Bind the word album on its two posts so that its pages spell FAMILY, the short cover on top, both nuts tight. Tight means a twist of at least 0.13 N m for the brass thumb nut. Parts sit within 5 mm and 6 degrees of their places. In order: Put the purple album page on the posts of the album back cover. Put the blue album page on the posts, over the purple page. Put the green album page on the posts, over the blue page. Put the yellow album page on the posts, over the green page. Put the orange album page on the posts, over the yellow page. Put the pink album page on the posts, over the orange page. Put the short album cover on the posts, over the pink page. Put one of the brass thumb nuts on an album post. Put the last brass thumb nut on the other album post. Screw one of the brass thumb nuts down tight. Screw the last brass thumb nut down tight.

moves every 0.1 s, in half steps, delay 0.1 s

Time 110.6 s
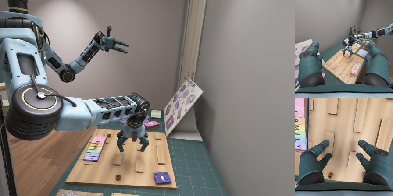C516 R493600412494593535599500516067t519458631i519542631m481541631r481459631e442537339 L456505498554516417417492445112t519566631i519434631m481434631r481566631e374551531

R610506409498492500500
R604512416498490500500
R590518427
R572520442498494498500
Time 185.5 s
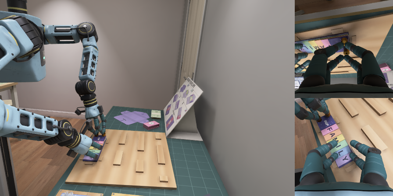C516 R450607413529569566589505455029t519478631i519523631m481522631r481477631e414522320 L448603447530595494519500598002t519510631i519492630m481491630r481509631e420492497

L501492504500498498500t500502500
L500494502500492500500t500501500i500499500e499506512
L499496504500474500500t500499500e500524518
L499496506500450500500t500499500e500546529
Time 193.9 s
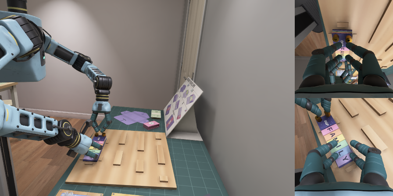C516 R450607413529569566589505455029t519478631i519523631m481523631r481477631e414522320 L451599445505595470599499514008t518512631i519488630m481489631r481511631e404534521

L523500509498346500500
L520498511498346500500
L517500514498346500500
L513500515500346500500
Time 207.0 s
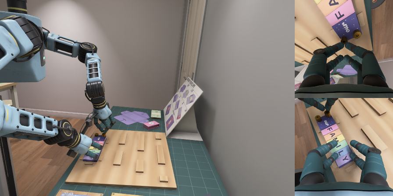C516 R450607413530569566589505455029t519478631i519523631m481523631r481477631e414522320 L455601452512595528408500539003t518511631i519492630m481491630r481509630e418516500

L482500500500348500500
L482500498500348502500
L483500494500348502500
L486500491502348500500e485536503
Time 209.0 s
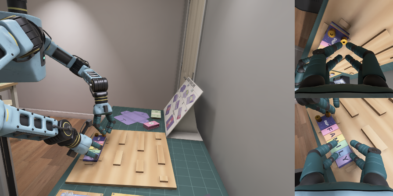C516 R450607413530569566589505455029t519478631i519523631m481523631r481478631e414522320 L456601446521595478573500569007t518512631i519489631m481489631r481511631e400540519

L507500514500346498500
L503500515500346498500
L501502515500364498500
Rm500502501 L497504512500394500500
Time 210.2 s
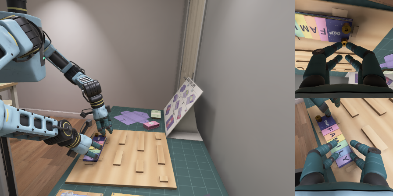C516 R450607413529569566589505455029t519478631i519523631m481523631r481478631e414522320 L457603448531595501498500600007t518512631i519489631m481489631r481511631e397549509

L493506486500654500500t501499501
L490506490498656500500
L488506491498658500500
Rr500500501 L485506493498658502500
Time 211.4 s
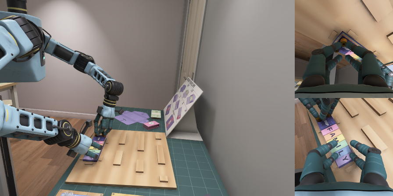C516 R450607413530569566589505455029t519478631i519523631m481523631r481477631e414522320 L450603446475595484554500416008t519511631i519487631m481489631r481511631e411532508

L496506518500656502500i500503499
L500506518500658502500i500504499
L504504517500658502500
Rr500501500 L509504516500658502500
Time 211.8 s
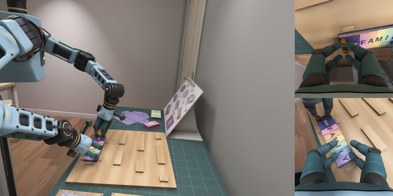C516 R450607413530569566589505455029t519478631i519523631m481522631r481477631e414522320 L450603449472595509471500404008t518512631i519487631m481489631r481511631e415528498

Rm500502501 L511504515502656502500t501500500
L514506511502656502500i500504500
L514506509502658500500i500504500
Rm500502501 L515506505502658500500
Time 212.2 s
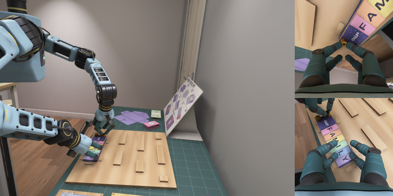C516 R450607413530569566589505455029t519478631i519523631m481522631r481477631e414523320 L452603452488595528408500460008t519512631i519488631m481489631r481511631e417524494

L516506501502658500500
L515506497502656502500i500504499
L513506497502638502500
L509506498502606502500e500480529
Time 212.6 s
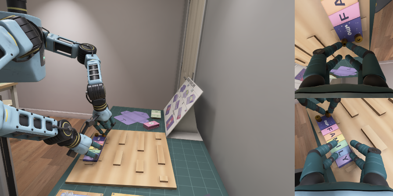C516 R450607413530569566589505455029t519478631i519523631m481522631r481477631e414523320 L455603451514595527410501544007t519512631i519489631m481489631r481511631e418518498

L504506499502570500500i500503499
Lt500498500
hold
L500506502500506500500
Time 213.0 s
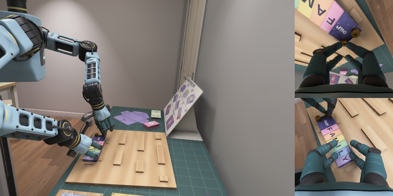C516 R450607413530569566589505455029t519478631i519523631m481522631r481477631e414522320 L456603451523595520434500575007t519512631i519489631m481489631r481511631e419514502

hold
Li500502499
Rm500503500
L501498504500496500500
Rr500501500 L499490504500490500500
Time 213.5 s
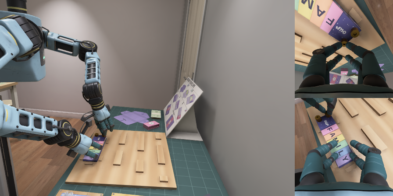C516 R450607413530569566589505455029t519478631i519523631m481523631r481477631e414522320 L456603451524595520435500576007t519512631i519488631m481489631r481511631e419514502

L497488505500468500500
Rm500502501 L495490505500442500500i500501499
L490494506500406500500t500501500i500499500
L489498506500376500500
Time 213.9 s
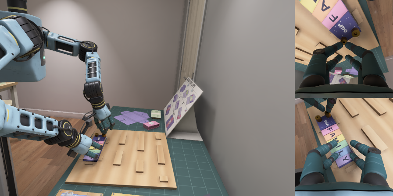C516 R450607413529569566589505455029t519478631i519523631m481523630r481478631e414522320 L456602451519595524421500561004t519511631i519490630m481489631r481511631e419514501

L483500504500358500500i500498501
Rm500502502r500501501 L483500502500350500500
L482500500500348500500
L482500496500346500500
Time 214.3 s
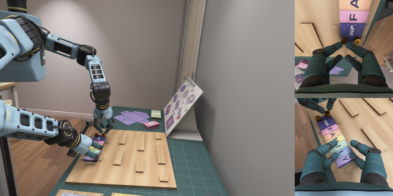C516 R451607413529569566589505455029t519478631i519523631m481523631r481477631e414522320 L453602452496595530401500487007t519512631i519489631m481489631r481511631e418519496

L483500492500346502500
L486500489500348502500
L490500488502348500500
L493502486502348500500
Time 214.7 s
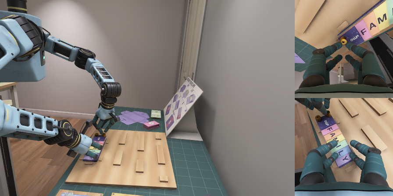C516 R450607413529569566589505455029t519478631i519523631m481522631r481477631e414522320 L450601450474595516445499416007t519512631i519488631m481489631r481511631e417524495

Rr500501500 L497502485502346500500
L501500486500346500500e474532562
L505500487500346500500e471532567
L509500488500346500500
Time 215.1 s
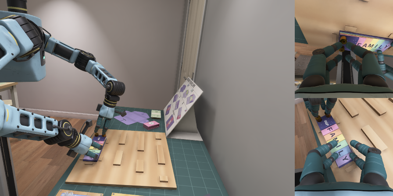C516 R450607413529569566589505455029t519478631i519523631m481522631r481477631e414522320 L449602447471595492528500404007t519512631i519488631m481489631r481511631e414528502

L510500490498346500500
L512500492498346500500
L513500495498346500500
L515500497498346502500
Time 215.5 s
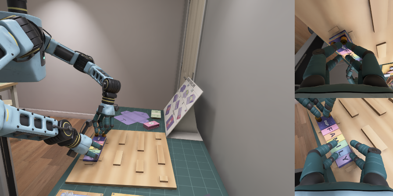C516 R450607413529569566589505455029t519478631i519523631m481523631r481477631e414522320 L452602445488595473591500459007t519512631i519488631m481489631r481511631e408532514

L516498500498346502500
L514500503498346502500
L513498507498346500500
L512500509498346500500
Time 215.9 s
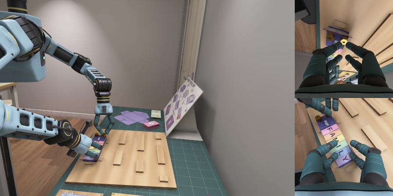C516 R450607413529569566589505455029t519478631i519523631m481523631r481477631e414522320 L455602445513595473591500542007t519512631i519488631m481489631r481511631e403536520

Rr500501500 L510500512498346500500
L509500514500344500500
L505500515500346500500
Rm500503501 L502500517500352498500
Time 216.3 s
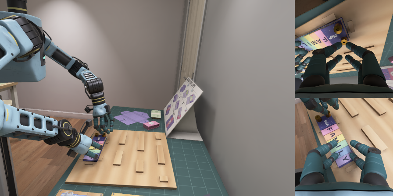C516 R450607413530569566589505455029t519478631i519523631m481523631r481477631e414522320 L457602447529595491527500596007t519512631i519488631m481489631r481511631e400542517

L499502514500378498500
L498506510502410498500e487534446
L497512505502448500500e486526460
L498516502502480500500
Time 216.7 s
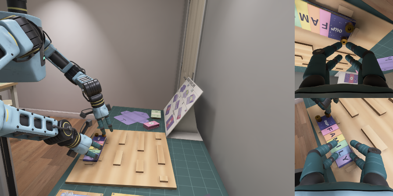C516 R450607413530569566589505455029t519478631i519523631m481523631r481478631e414522320 L457602450529595511463500593007t519512631i519488631m481489631r481511631e398549507

L498514500500518500500
L501508496500554500500
L502508492500594500500
L501508488500624500500
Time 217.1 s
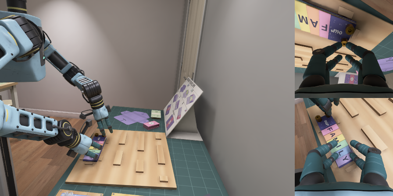C516 R450607413530569566589505455029t519478631i519523631m481523631r481478631e414522320 L457603449530595508473500596007t519511631i519488631m481489631r481511631e397550506

Rm500502501 L497506487500644500500
L495506487500654500500
Rr500500499 L490506488498656500500
L488506489498658502500i500501500
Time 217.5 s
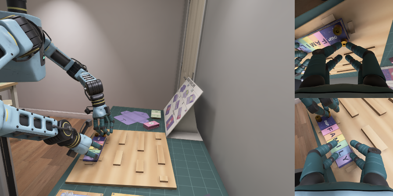C516 R450607413530569566589505455029t519478631i519523631m481523631r481478631e414522320 L456603446527595486548499588008t519512631i519488631m481489631r481511631e398545515

L488506491498656502500
Rr500500501 L485506493498658500500
L484506497498656500500t500500501
L483506502498658502500
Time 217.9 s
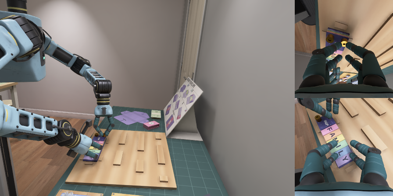C516 R450607413530569566589504455029t519478631i519523631m481522631r481477630e414523320 L454603444506596471598500520008t519512631i519488631m481489631r481511631e402538519

L485506505498658502500
L484506507498658502500i500502499
L485506511498656502500
L487506513498656502500
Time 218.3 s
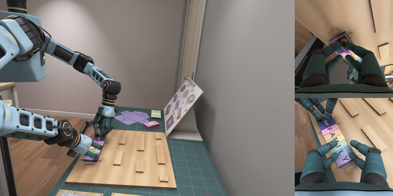C516 R450607413530569566589505455029t519478631i519523631m481523631r481477631e414522320 L451604445482596477578500438008t518511631i519487631m481489631r481511631e409533512

L490506516499656504500
L494506517499658504500
L498506518500658502500i500503500
L502506517500658502500
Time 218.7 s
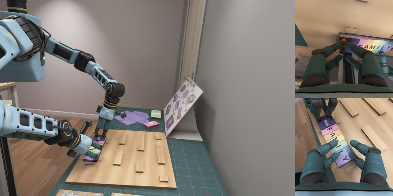C516 R450607413530569566589505455029t519478631i519523631m481523631r481477631e414522320 L449604448470595499503500400008t519511631i519487631m481489631r481511631e414529501

L504506517500656502500t500501500
L509506516502656502500
L512506513502656502500i500504499
L512504509502658502500i500504499
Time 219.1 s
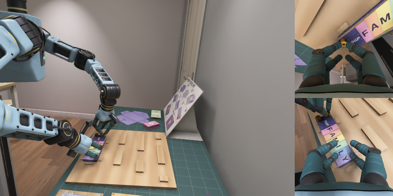C516 R450607413529569566589505455029t519478631i519523631m481523631r481477631e414522320 L451604451480595522426500433009t518512631i519487631m481489631r481511631e416525495

L515504505502658502500i500504499
L516504503502658500500i500504499
L515506499502656500500i500504499
L513506497502650500500t500499500e504468536
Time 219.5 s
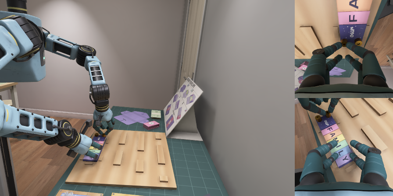C516 R450607413529569566589505455029t519478631i519523631m481523631r481477631e414522320 L454604452505595530401501514008t518513631i519488631m481489631r481511631e418520496

Rr500500501 L511506498502622502500
L506506499502590502500
L504506501502552502500
hold
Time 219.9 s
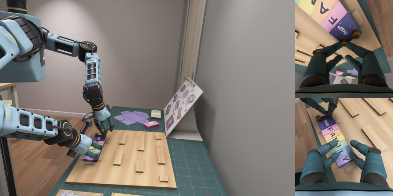C516 R450607413529569566589505455029t519478631i519523631m481523631r481478631e414522320 L456604451522595521430500571007t518512631i519489631m481489631r481511631e419515501

L502506502500510500500t501498500
hold
hold
Li500502499
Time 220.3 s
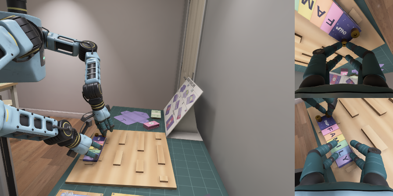C516 R450607413529569566589505455029t519478631i519523631m481523631r481478631e414522320 L456604450523595520435500576007t519512631i519489631m481489631r481511631e419514502

L499502504500498500500
L499492504500494500500
L499488506500480500500t499499501
Rr500499500 L499488506500456500500i500502500
L494492507500424500500t499500500i500499500
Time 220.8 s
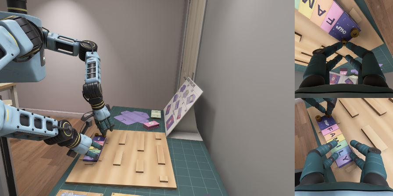C516 R450607413529569566589505455029t519478631i519523631m481523631r481478631e414522320 L456603451523595521432500574005t519511631i519490630m481489631r481511631e419514502

L490498508500390500500t500501499i500498501
L485498505500366500500
L483500504502354500500
L482500500502348500500
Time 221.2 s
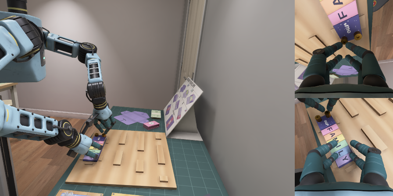C516 R451607413529569566589505455029t519478631i519523631m481522631r481477631e414522320 L454602452509595529404500529006t518511631i519489631m481489631r481511631e419517498

L482500498500348500500
Rr500500501 L483500494500346500500
L486500491500348500500
Rm500503502 L488500489500346500500
